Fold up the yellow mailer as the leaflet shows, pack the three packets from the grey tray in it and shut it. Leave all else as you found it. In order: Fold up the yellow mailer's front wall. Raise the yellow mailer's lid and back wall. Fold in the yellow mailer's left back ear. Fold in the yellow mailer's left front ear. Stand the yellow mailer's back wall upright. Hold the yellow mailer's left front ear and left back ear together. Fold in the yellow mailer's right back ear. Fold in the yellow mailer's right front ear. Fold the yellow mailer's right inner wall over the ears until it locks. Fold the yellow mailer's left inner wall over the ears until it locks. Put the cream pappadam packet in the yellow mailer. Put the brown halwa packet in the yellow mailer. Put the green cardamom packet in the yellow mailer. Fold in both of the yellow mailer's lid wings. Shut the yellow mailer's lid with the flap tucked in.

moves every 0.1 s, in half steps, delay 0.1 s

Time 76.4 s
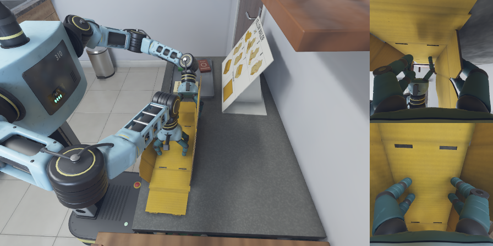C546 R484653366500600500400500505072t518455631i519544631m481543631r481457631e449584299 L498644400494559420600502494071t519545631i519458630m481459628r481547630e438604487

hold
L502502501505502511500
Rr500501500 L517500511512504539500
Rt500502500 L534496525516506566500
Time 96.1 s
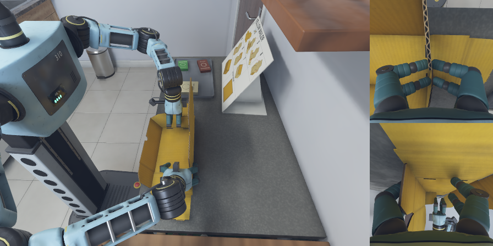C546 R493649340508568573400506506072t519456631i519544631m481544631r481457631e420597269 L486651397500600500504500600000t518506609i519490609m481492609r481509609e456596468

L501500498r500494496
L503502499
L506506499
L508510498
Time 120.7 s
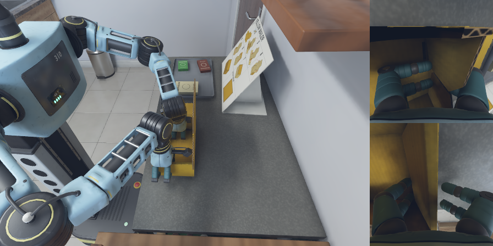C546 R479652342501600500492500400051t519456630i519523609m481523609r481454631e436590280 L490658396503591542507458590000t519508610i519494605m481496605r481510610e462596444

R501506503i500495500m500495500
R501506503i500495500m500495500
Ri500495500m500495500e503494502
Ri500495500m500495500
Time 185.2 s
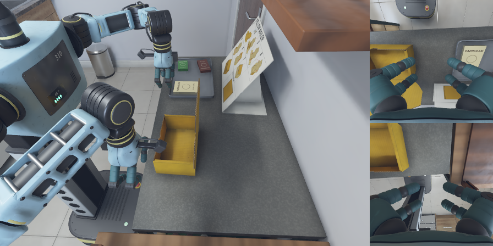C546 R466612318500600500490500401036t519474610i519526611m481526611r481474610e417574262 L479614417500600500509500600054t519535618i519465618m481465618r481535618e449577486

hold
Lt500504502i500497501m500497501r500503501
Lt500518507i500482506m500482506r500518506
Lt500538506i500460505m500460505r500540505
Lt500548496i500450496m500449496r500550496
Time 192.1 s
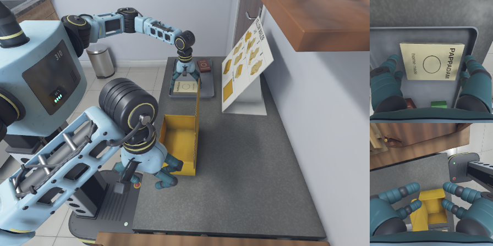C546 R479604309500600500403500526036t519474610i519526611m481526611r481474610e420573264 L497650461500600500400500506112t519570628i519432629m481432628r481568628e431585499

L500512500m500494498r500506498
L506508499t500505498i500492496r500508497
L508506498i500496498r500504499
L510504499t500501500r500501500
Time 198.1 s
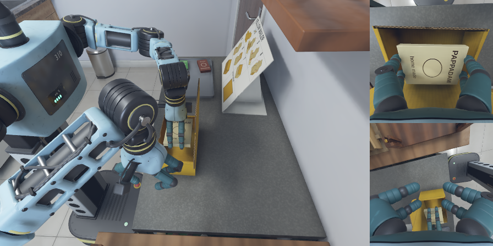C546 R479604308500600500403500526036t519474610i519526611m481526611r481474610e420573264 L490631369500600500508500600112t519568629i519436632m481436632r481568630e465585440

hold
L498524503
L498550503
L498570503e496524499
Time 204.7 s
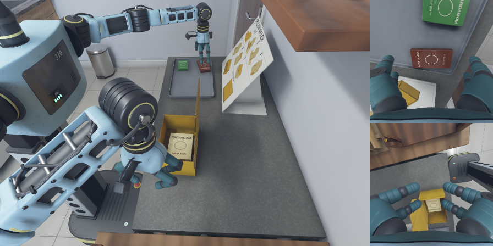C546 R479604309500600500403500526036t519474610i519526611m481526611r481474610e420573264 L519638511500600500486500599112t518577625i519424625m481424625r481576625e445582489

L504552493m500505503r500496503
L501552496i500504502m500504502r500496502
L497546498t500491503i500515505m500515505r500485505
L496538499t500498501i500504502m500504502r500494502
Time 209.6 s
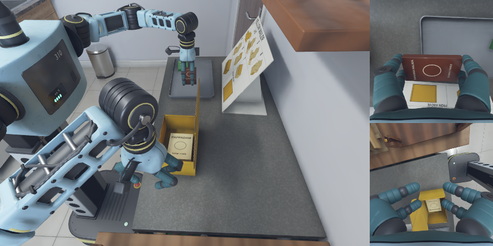C546 R479604309500600500403500526036t519474610i519526611m481526611r481474610e420573264 L499628448501600501503499600110t518565631i519438632m481438632r481565631e438581496

L462486345499510502500e567510437
L474490342e576504419
L483494339497502501500
L487496340
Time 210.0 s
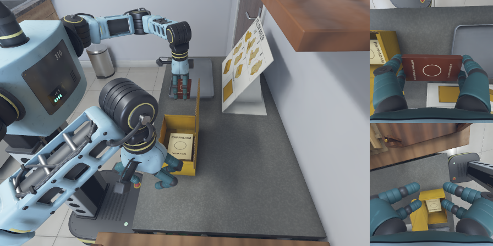C546 R479604309500600500403500526036t519474610i519526611m481526611r481474610e421573265 L493626421500600501508499600110t518565631i519438632m481438632r481565631e449583485

L489496338
L489498338
L487498340
L487500340
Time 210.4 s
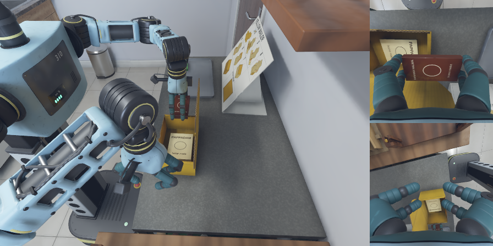C546 R479604308500600500403500526036t519474610i519526611m481526611r481474610e421573265 L491626392499600501508499600110t518565631i519438632m481438632r481565631e461584464

L489512362
L491534402
L494540448
L496528481
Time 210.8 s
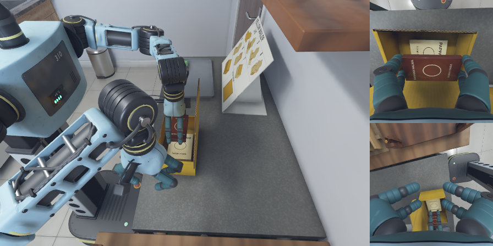C546 R478604308500600500403500526036t519474610i519526611m481526611r481474610e421573265 L489629370499600501508499600110t518565631i519438632m481438632r481565631e465584443

hold
hold
hold
hold
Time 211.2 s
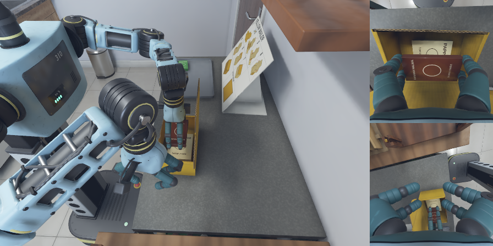C546 R479604308500600500403500526036t519474610i519526611m481526611r481474610e421573265 L489632369500600500508500600110t518565631i519438632m481438632r481565631e465586441

hold
hold
L499498504
L501498506t500477505i500541502m500538503r500462505
hold
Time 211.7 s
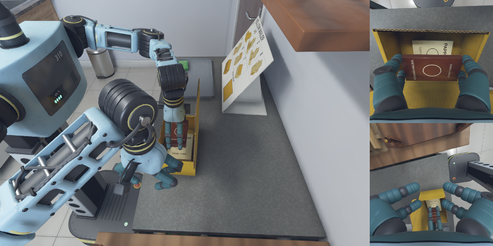C546 R479604308500600500403500526036t519474610i519526611m481526611r481474610e420573264 L489632368500600500508500600110t518565631i519438632m481438632r481565631e465586441

hold
hold
L497528501e498506499
L497556501
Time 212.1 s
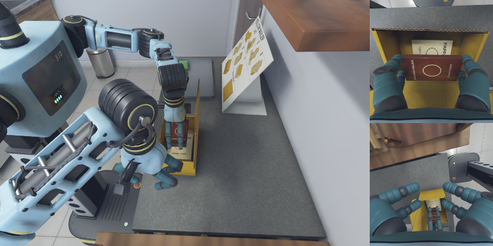C546 R479604308500600500403500526036t519474610i519526611m481526611r481474610e420573264 L489632369500600500508500600110t518565631i519439632m481438632r481565631e465586441

L497578501
L498578503
L496558502
L496536502
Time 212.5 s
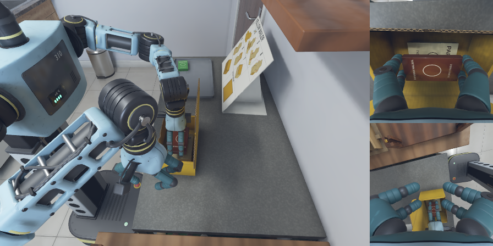C546 R479604308500600500403500526036t519474610i519526611m481526611r481474610e420573264 L489643368500600500508500600110t518565631i519439632m481438632r481565631e464591441

L496516502
L499508502
hold
hold
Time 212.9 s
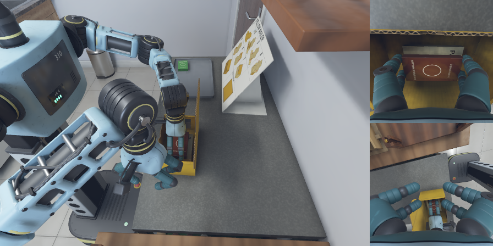C546 R478604308500600500403500526036t519474610i519526611m481526611r481474610e420573264 L489648368500600500508500600110t518565631i519439632m481438632r481565631e463593441

hold
Lt500489504i500521504m500518504r500481505
Lt500501500i500501500m500501500r500501500
Lt500502500i500498500m500498500r500502499
Lt500503499i500496500m500496499r500503498
Lt500507496i500490496m500491496r500507495
Li500490495m500491495r500508495
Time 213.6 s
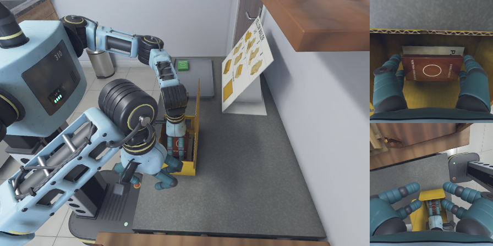C546 R478604308500600500403500526036t519474610i519526611m481526611r481474610e420573264 L489649368500600500508500600112t518569630i519435631m481434631r481569630e463593441

Lt500504497i500493496m500493496r500504497
Lt500501499m500497498r500501500
L498496503
L498488503
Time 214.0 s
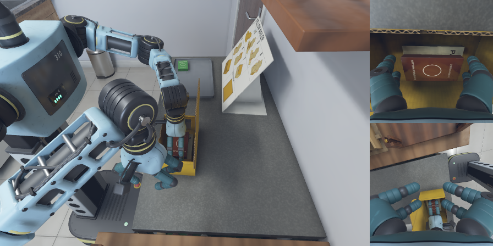C546 R479604308500600500403500526036t519474610i519526611m481526611r481474610e420573264 L489649368500600500508500600112t518574626i519427627m481427627r481574626e463593441

L499464502
L499432502
L498404513
L496390538
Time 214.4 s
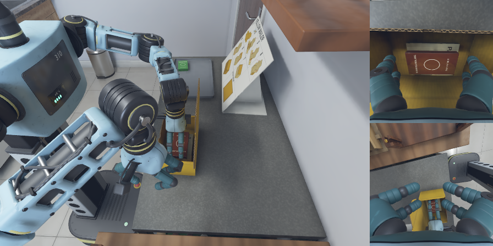C546 R479604308500600500403500526036t519474610i519526611m481526611r481474610e420573264 L489641368500600500508500600112t518574626i519426627m481427627r481574627e464591441

L497406575e502458564
L498440614
L498474643
L498492658
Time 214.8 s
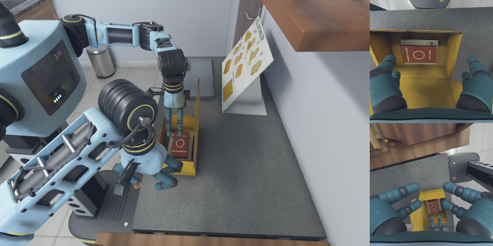C546 R478604308500600500403500526036t519474610i519526611m481526611r481474610e420573264 L489626382501600499508501600112t518574626i519426627m481427627r481574627e464584451

L498498660
L496498659
L495498658
L495496658
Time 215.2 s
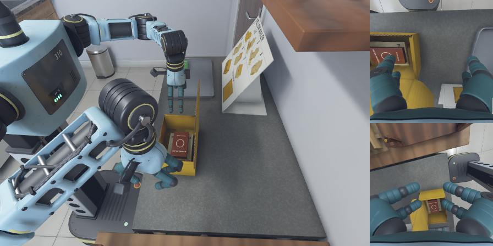C546 R479604308500600500403500526036t519474610i519526611m481526611r481474610e420573264 L490626410501600499508501600112t518574626i519426627m481427627r481574627e456584475

L496498659
L498502660503496502500
L499504659
L498506658502494501500
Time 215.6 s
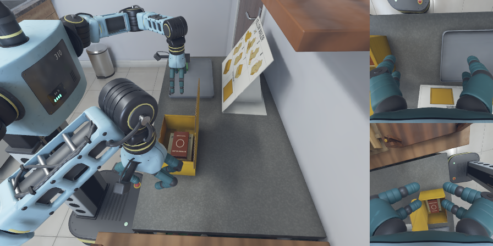C546 R478604309500600500403500526036t519474610i519526611m481526611r481474610e420573264 L490626438500600499507501600112t518574626i519426627m481427627r481574627e441582493

L498506658502494501500
L498506658502492501500
L499506656
L500506657503494499500
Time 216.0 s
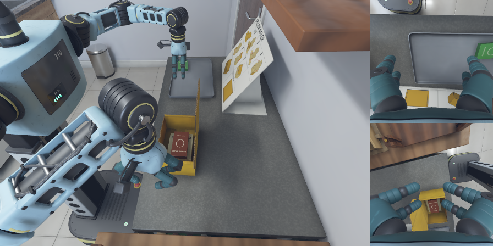C546 R478604309500600500403500526036t519474610i519526611m481526611r481474610e420573264 L490627466500600499504501600112t518574626i519426627m481427627r481574627e425578503

L499506656503494499500
L499506656503492499500
L499510656503492499500
L500516654503492499500
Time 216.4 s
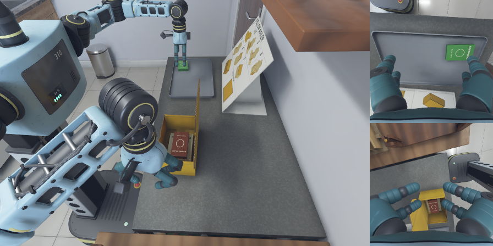C546 R478604309500600500403500526036t519474610i519526611m481526611r481474610e420573264 L491628493500600499500501600112t518574626i519426627m481427627r481574627e416575507

L499530627
L497552580
L497554537
L498536511
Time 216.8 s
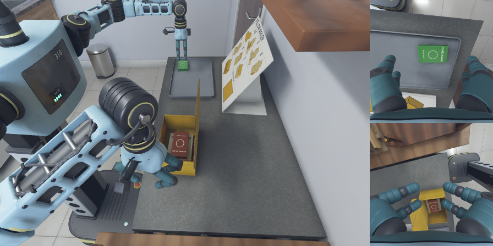C546 R479604309500600500403500526036t519474610i519526611m481526611r481474610e420573264 L491635514499600499497501600112t518574626i519426627m481427627r481574627e415575507

hold
hold
hold
hold
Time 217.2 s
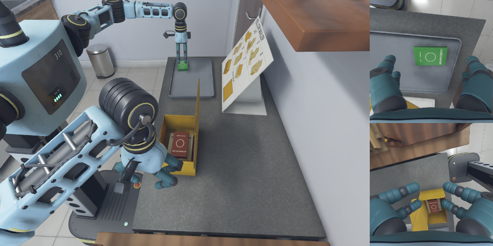C546 R479604309500600500403500526036t519474610i519526611m481526611r481474610e420573264 L491638514500600500497500600112t518574626i519426627m481427627r481574627e415576507

hold
L498498496
hold
L496498495
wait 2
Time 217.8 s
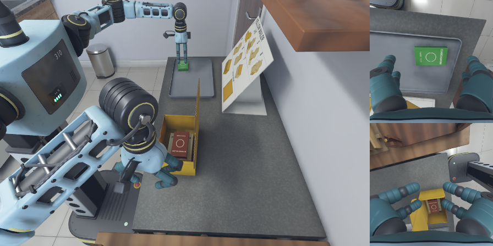C546 R479604309500600500403500526036t519474610i519526611m481526611r481474610e420573264 L491638514500600500497500600112t518574626i519426627m481427627r481574627e415576507

hold
L499508497500498500500t500495503i500506503m500506503r500492504
L501518496t500489504i500512504m500512504r500486504
L499530497t500489504i500511504r500487503
L498536499t500491502i500508502m500509502
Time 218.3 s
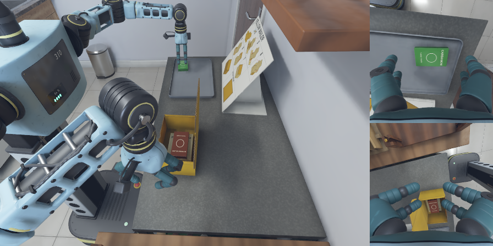C546 R479604309500600500403500526036t519474610i519526611m481526611r481474610e420573264 L491639514500600500496500600112t518569629i519431629m481431629r481568630e415576507

L497540501t500494502i500508503m500507503r500495502
L498540499t500488503i500518504m500517504r500485504
L498536499t500496501i500506501m500506501r500494501
L497530498t500493501i500511501m500512501r500487501
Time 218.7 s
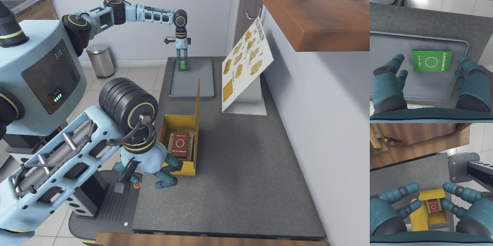C546 R479604309500600500403500526036t519474610i519526611m481526611r481474610e420573264 L492646514500600500496500600098t518558632i519443633m481443633r481556633e416578507

L498522499t500505499i500493498m500493498r500507498
L497516498t500505498m500492498r500509498
L498512499i500491498m500491498r500509498
Li500496499m500496499r500504499
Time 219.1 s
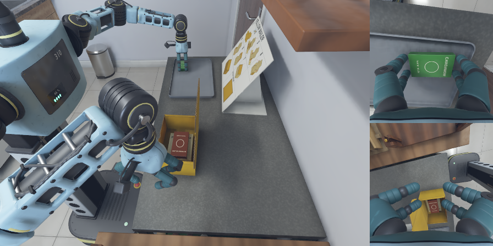C546 R478604309500600500403500526036t519474610i519526611m481526611r481474610e420573264 L492651514500600500496500600096t518557632i519445632m481445632r481556632e417579506

hold
hold
Lt500494500i500504500m500504500r500495500
hold
Lt500494500i500504500m500504500
